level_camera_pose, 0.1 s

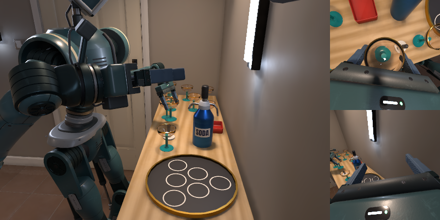R -13 107 436, 81 7 58, 57 -28 -77, 110. L 33 441 1175, 36 90 -25, -58 1 -81, 91. Base. Camera 588, 0 37 93, 100 1 0
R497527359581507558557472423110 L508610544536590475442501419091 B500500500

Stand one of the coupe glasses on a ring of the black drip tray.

L511601534535589472438500422084
